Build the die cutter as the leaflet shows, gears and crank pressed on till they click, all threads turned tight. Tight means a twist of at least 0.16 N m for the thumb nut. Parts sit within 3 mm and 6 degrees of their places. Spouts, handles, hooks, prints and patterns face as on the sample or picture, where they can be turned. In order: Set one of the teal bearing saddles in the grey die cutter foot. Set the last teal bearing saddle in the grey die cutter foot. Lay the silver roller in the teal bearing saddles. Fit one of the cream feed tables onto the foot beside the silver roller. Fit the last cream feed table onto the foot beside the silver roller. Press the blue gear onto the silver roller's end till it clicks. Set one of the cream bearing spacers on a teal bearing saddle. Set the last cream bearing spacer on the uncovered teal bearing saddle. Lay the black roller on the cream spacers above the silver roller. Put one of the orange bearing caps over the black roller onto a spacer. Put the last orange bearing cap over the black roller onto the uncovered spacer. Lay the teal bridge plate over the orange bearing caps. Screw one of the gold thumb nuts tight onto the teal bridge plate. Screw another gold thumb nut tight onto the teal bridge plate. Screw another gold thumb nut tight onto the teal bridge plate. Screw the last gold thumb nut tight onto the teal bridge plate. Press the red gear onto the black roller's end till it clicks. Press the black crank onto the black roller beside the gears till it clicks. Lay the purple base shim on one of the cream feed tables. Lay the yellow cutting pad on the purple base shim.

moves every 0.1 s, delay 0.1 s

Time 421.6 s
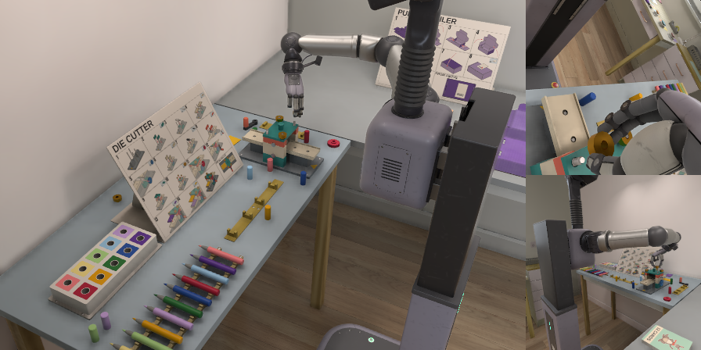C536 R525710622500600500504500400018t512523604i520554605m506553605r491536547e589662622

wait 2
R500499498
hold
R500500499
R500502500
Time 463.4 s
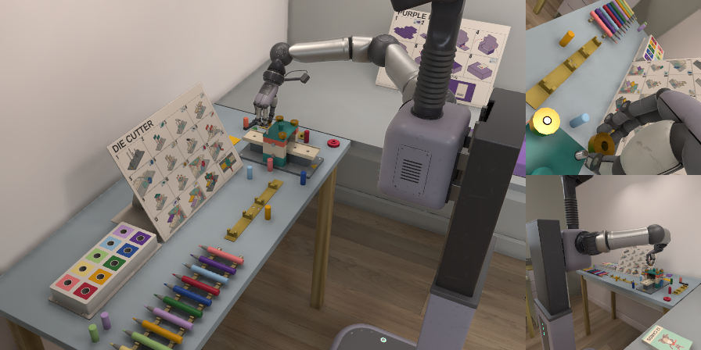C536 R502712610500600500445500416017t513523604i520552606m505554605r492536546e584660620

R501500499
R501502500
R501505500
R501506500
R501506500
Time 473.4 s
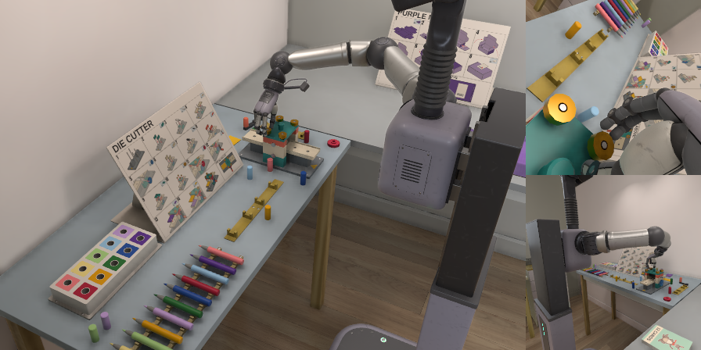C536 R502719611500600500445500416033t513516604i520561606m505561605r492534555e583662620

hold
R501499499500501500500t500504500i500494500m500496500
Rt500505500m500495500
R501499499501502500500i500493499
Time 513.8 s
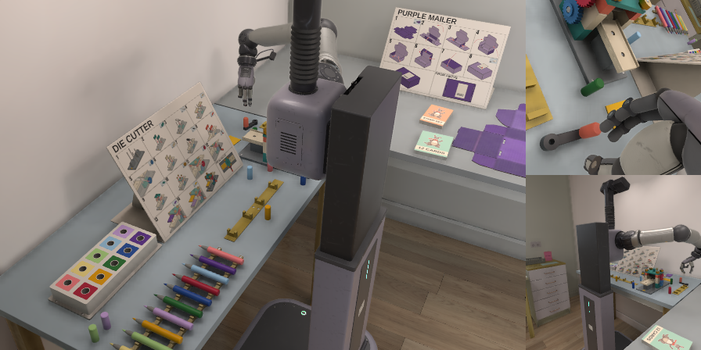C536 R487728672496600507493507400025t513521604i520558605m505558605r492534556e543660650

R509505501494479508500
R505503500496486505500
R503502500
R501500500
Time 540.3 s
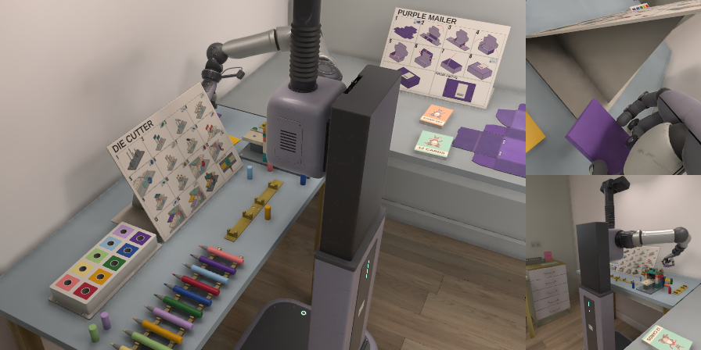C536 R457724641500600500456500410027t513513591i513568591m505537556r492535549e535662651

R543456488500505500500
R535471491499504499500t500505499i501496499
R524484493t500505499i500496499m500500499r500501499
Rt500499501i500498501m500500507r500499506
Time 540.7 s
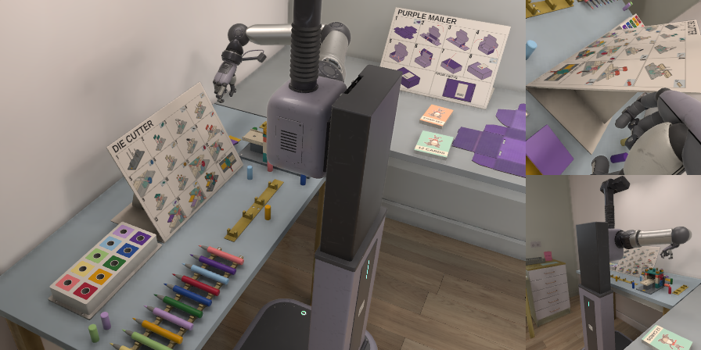C536 R471709637499600501450500413022t514517590i513565591m505537556r492535550e554663649

Rt500500501i500496502m500500507
R500499499500500500500t500501501i500496501r500499505
Rt500503500i500495500
Rt501503500i501495500
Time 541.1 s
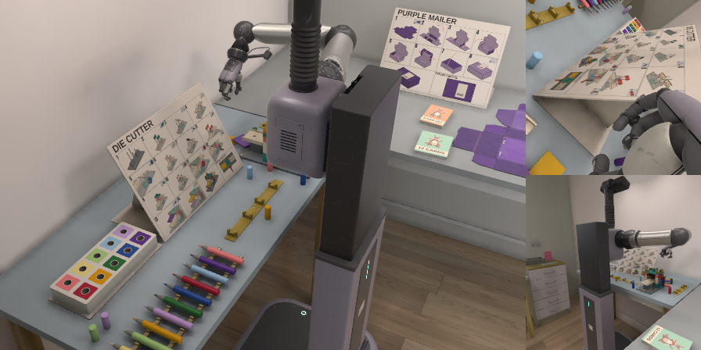C536 R475706636500600500449500414017t514519591i514560592m505537562r492534555e557664648

Rt501503500i501495500
Ri501495500
Rt500503500i500495500
Rt500503500i500495500
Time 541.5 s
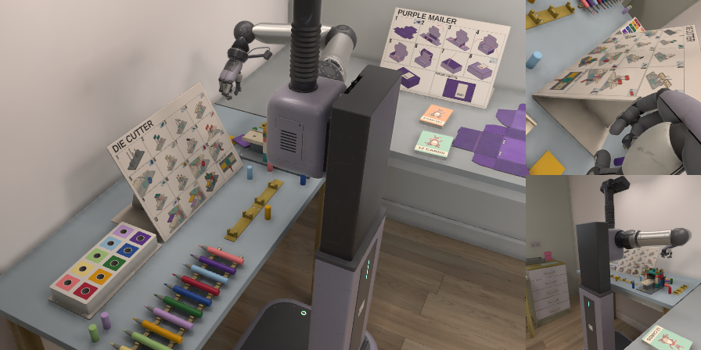C536 R475706636500600500449500414010t515522591i515554592m505537562r492534556e557664648

Rt500503500i500495500
Rt500503500i501495500
Rt500503500i501495500
Rt500503500i501495500
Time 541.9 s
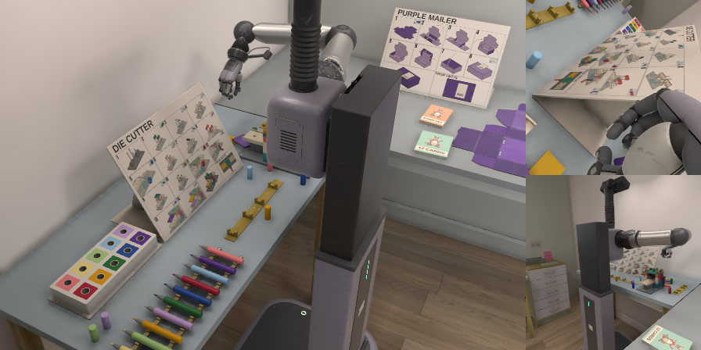C536 R475706636500600500449500414004t515526591i515548592m505537562r492534556e557664648

Rt500504500i500496500
Rt500502500i500499500
R500503500500501499500t499493500i498514500
R501509502500504499500t498484500i497522499
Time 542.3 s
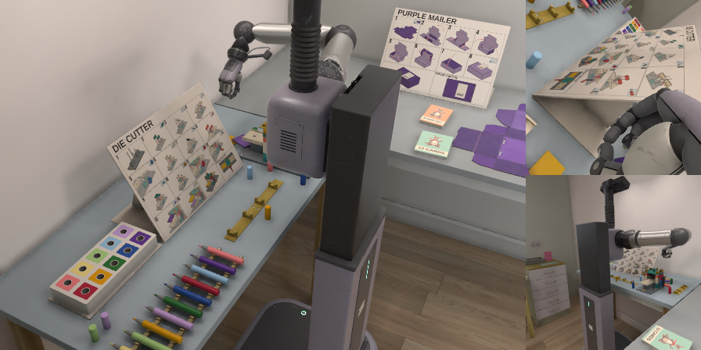C536 R475706636500600500449500414000t515530591i516543592m505537562r492534556e557664648

R502517505500507498500t498481502i497525501
R502525508500510498500
R503531510499512497500t499491501
R503534511499513497500t500496500
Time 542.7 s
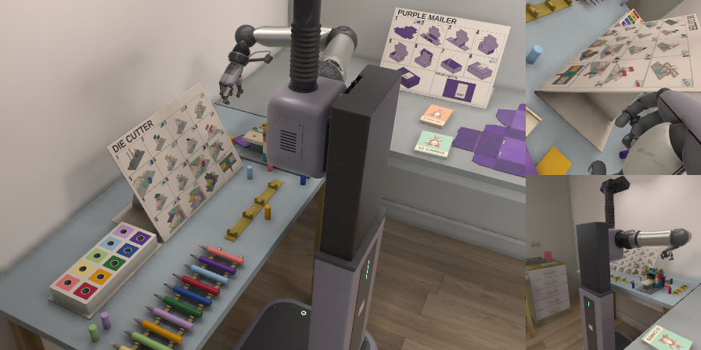C536 R476711638502600500444501417029t513512593i513569593m505537563r492534556e558665647

R503535511499513497500
R503535511499513497500
R503534511499513497500
R503533511499513497500
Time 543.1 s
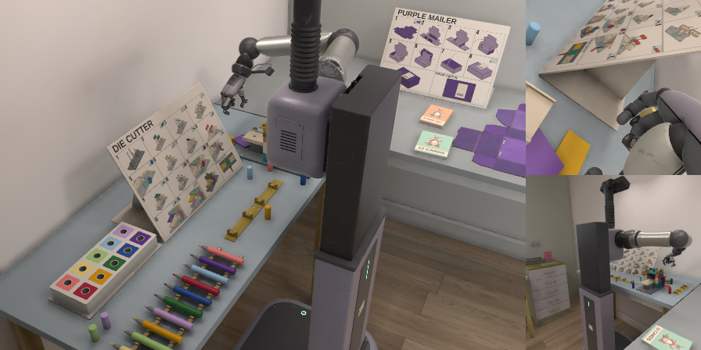C536 R477723642505600498432502427034t513508593i513572593m505537563r492534556e559667647

R503529509499511497500
R502522507499509498500
R501514504500506498500
R500506502500503499500
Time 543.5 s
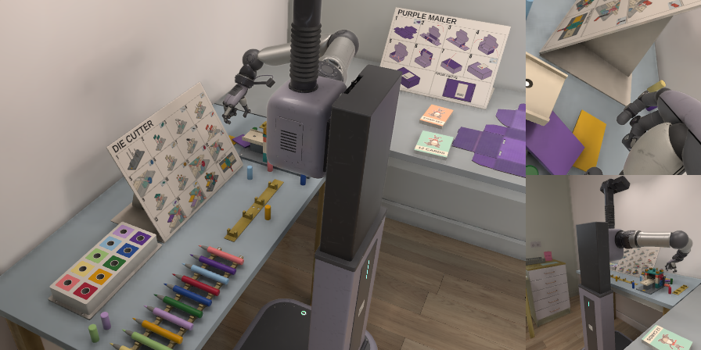C536 R478733645508600495423503437034t513508593i513572593m505537563r492534556e559668647

R500502500
hold
hold
hold
hold
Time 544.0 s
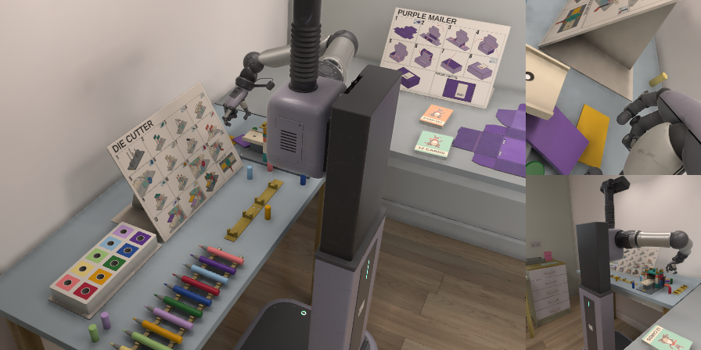C536 R478735646509599495421504439034t513508593i513572593m505537563r492534556e559668647

R499499499
hold
R498499499
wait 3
R501506498
R502512497
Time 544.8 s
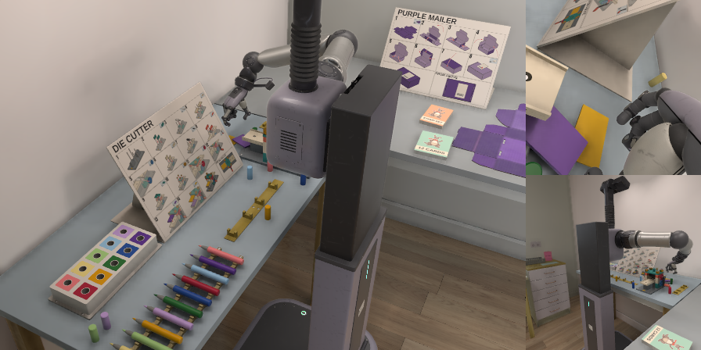C536 R478735646509599495421504439034t513508593i513572593m505537563r492534556e558668647

R503519496
R502521496
R502520496
R502518497
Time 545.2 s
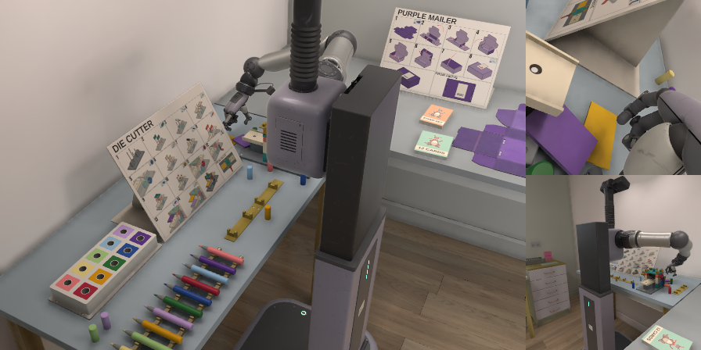C536 R478740645509599495421504439034t513508593i513572593m505537563r492534556e558668648

R501515498
R501514498
R501513498
R501512498
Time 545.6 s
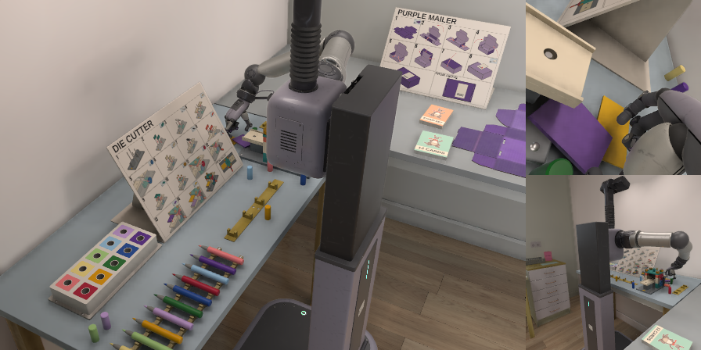C536 R479746644509599495421504439034t513508593i513572593m505537563r492534556e556668648

R500508498
hold
hold
hold
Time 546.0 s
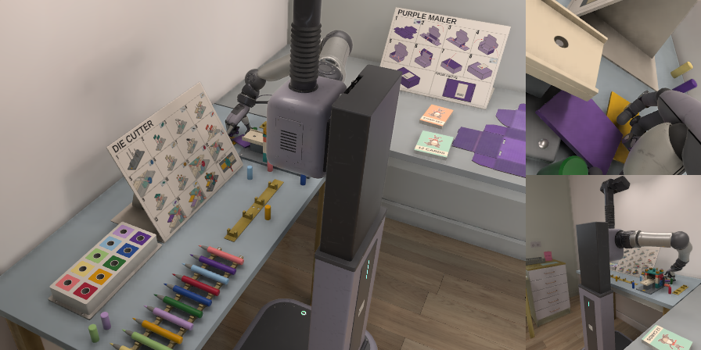C536 R479749644509599495421504439034t513508593i513572593m505537563r492534556e555668649

R500501499t500503498i500495498
Rt500505498
R500502499i500495499
Rt501504499i501495500
Ri500498500
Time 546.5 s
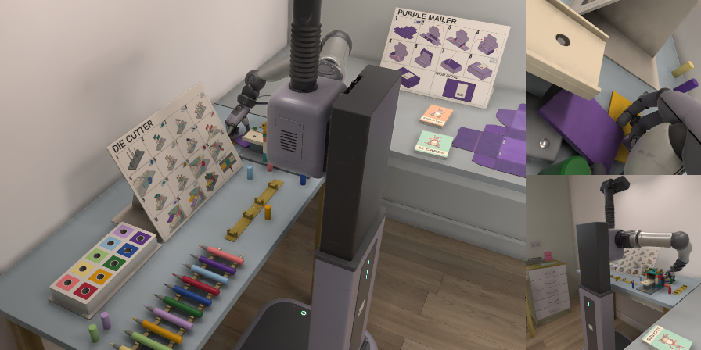C536 R479749644509599495421504439028t513511591i513567591m505537563r492534556e554668649

Rt500505499i500496499m500500498r500500498
Rm500500497
Ri501495499r500500497
Rm500500497
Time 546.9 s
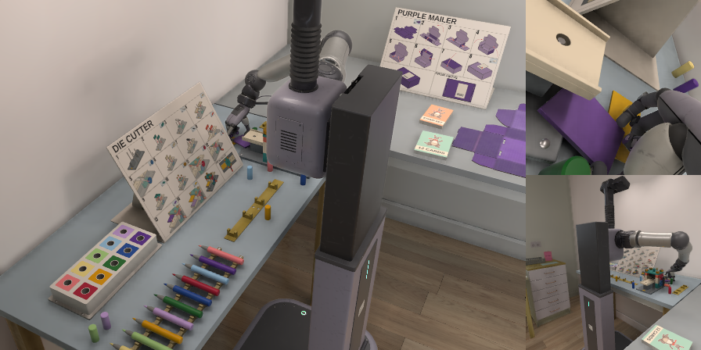C536 R479749644509599495421504439027t513512591i513567591m505537561r492534554e554668649

hold
Rt500502500i500498500m500500499
Rt500500499i499500500m500500502r500500501
Rt500498500i500502500m500500502
Rt500497501i500503501
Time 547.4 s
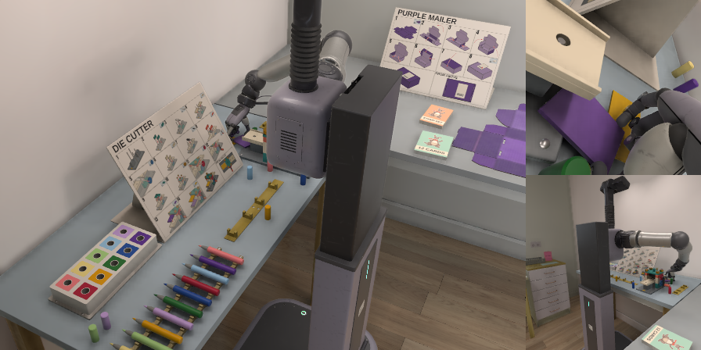C536 R479749644509599495421504439027t513512591i513567591m505537559r492534552e554668649

Rt501496502i500503502
Rt500497502
Rr500500501
Rm500500501
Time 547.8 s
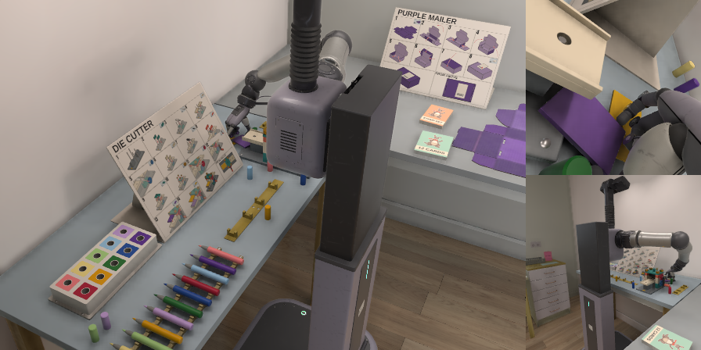C536 R479750644509599495421504439033t513508592i513571593m505537560r492534553e554668649

hold
Ri500501500
R500500499t500505498i500495498m500500502r500500501
R500501499
R500502499r500500501
Rt500499500i500501500
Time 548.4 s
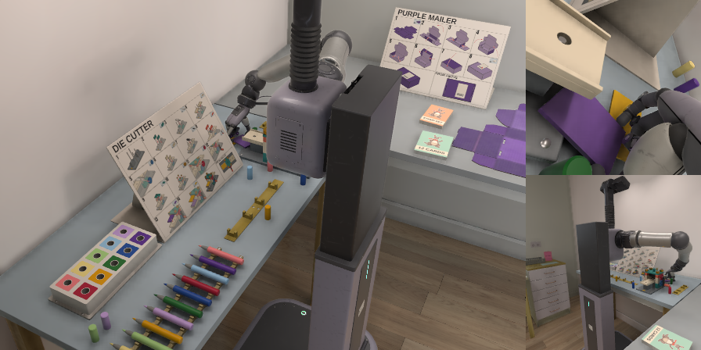C536 R479750644509599495421504439029t513511591i513568592m505537562r492534555e554668649

Rt500502501i501498500m500500498r500500499
Rt500505500i501495499m500500497r500500497
hold
Rt500508498i500492499m500500497r500500498
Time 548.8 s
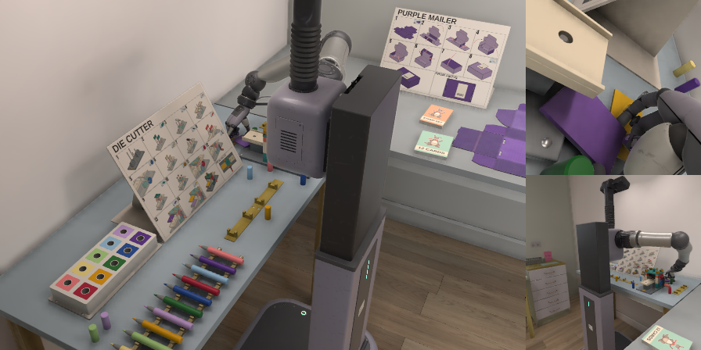C536 R479750644509599495421504439029t513511592i513568591m505537561r492534554e554668649

Rr500500498
Rm500500497r500500498
R500499500r500500498
R499497501m500500497r500500498
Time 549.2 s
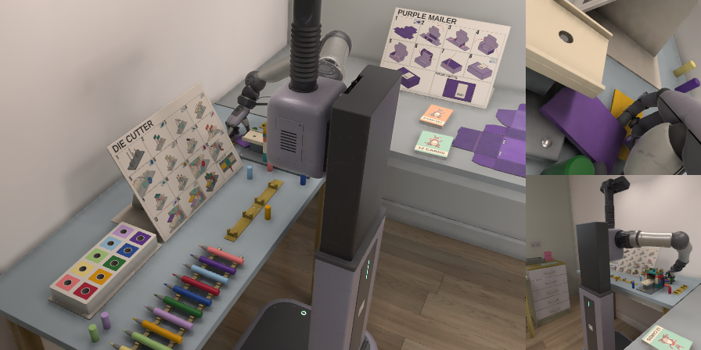C536 R479750644509599495421504439027t513512591i513567591m505537558r492534551e554668649

R497494503
R493492507t501507499i501492498m500500498r500501498
R490492511
R487493514m500501498
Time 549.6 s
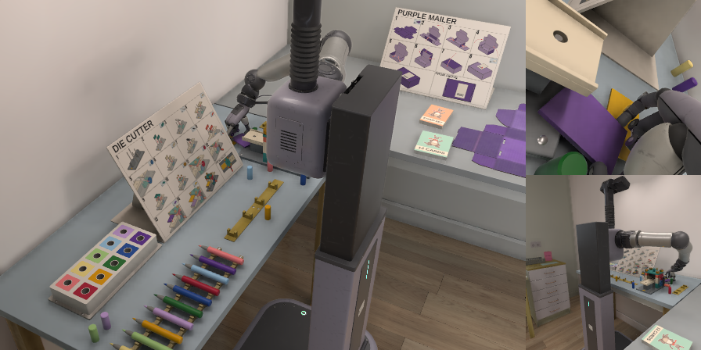C536 R479749645509599495421504439027t513512591i513567592m505537555r492534549e554668649

R486494516
R487495517r500501499
R488496518
R490497520501500501500
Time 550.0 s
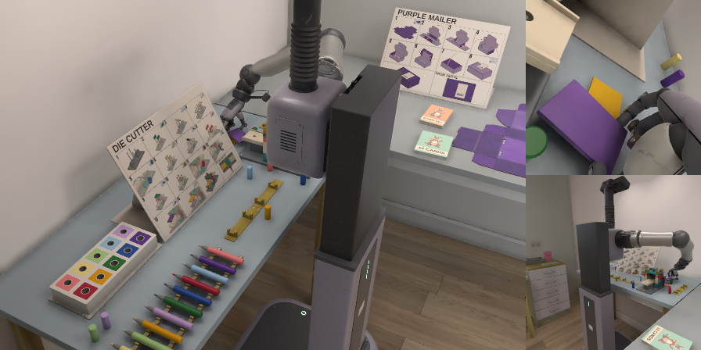C536 R475747650509599495421504439028t513512591i513567592m505538553r492535548e549667650

R492498520502500502500
R494499521502501503500
R496500521502501503500
R497500522502500503500
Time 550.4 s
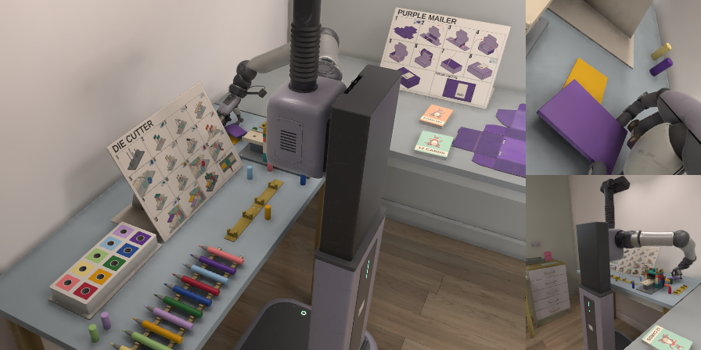C536 R471747657507600496421503439028t513512591i513567592m505538553r492536547e545667651

R498500522502500503500
R498502521502500503500
R498503519502500503500
R498505514502500503500
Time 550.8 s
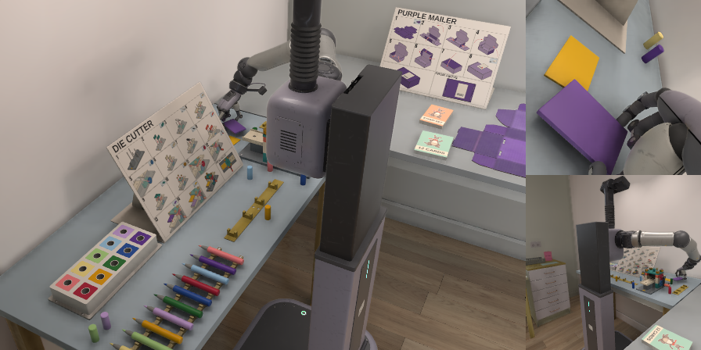C536 R470747665503600498421501439028t513512591i513567592m505538553r492536547e542668651

R498507509
R500509504502500502500
R500509501
R500506500
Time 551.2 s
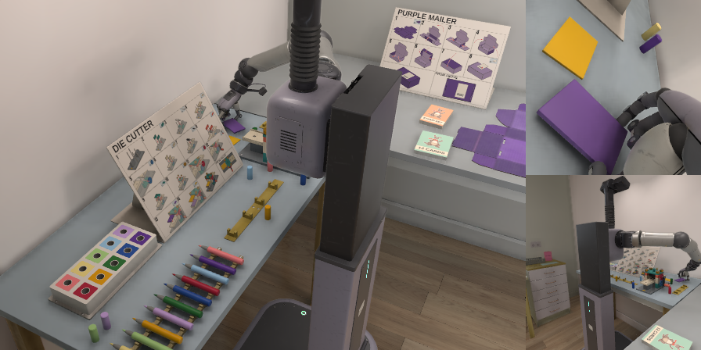C536 R470749669501600499421500439028t513512591i513567592m505538553r492536547e540669651

hold
R500500499
hold
hold
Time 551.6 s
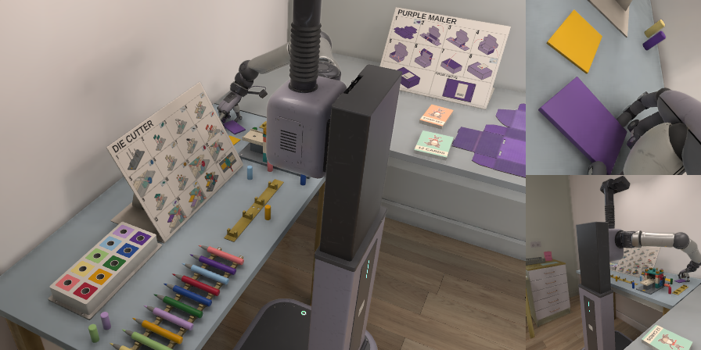C536 R470751669500600500421500439028t513512591i513567592m505538553r492536547e539670651

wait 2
Rt500505499i501494499
Rt500502500i500498500
R500498499t500499500i500501500
R500497499t500498500i500502500
R500496499t500497501i500503501
Rt501497502i500503502
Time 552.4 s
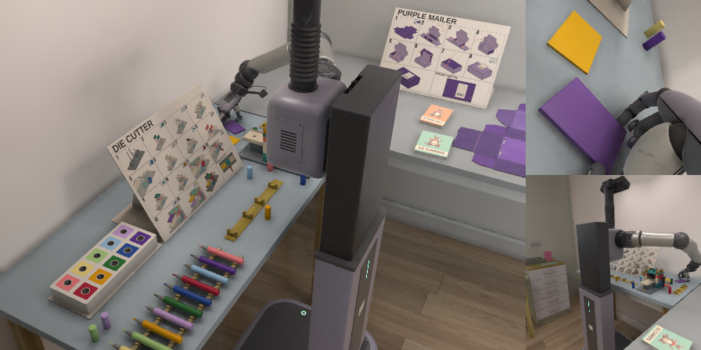C536 R470751669500600500421500439031t513510591i513569592m505538553r492536547e540669651

Rt500497502m500500501r500500501
Rm500499504r500499504
Rt499499500m500500505r500499504
Ri500499500m500500505r500499505
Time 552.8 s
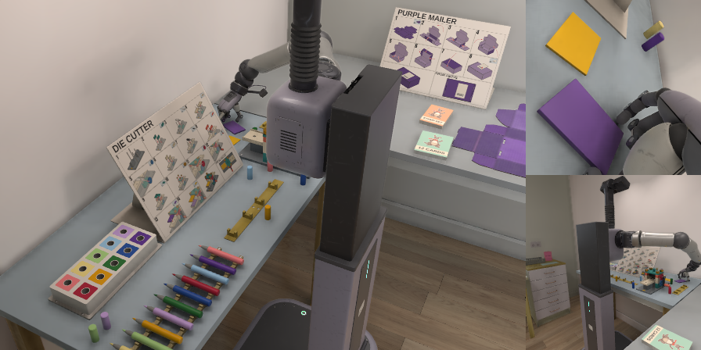C536 R470750669500600500421500439035t513507593i513572594m505537555r492535550e540669651

Rm500500505r500499504
R501499497m500499504r500499504
R504499493m500499503
R506499489
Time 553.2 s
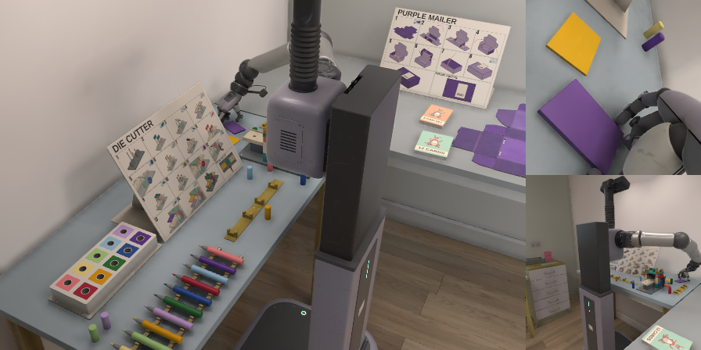C536 R470750669500600500421500439035t513507593i513571594m505537561r492534555e540669651

R508499487
R508499487
R507500489
R505501492
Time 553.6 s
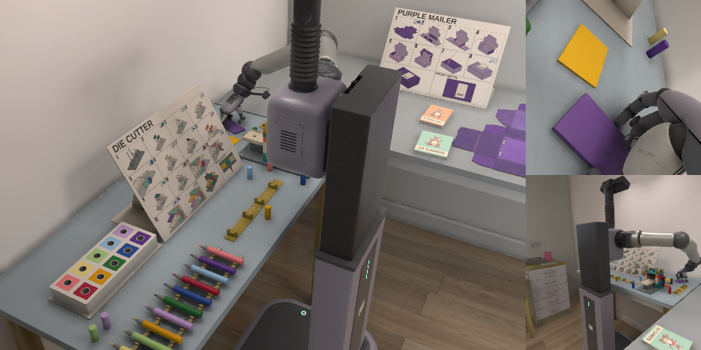C536 R472750665500600501421500439034t513507593i513571594m505536562r492534555e544669651

R503501495
R501500498500499500500
hold
hold
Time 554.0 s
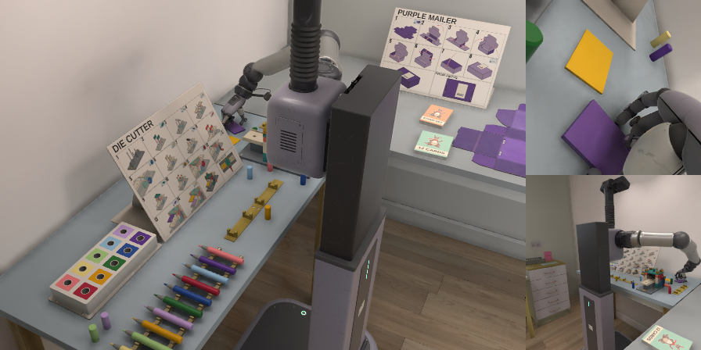C536 R473751664500600500421500439034t513507593i513571594m505536562r492534555e546669650

hold
R500502499t500504498i500496498
R500503499t500506498
R500503499i500496498
Rt500501500i500499500
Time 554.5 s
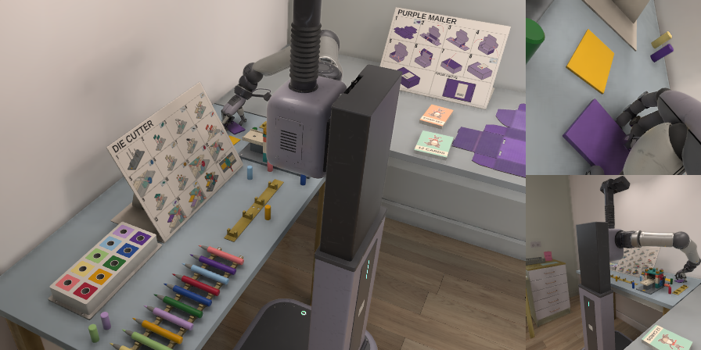C536 R473751664500600500421500438030t513510591i513568592m505536562r492534555e545669650

Ri500497500
Rt501503501i501494499m500500498r500500498
Rt500505500i501493498m500500497
Rr500500497
Rt501508499i501492499m500500497
Rr500500498
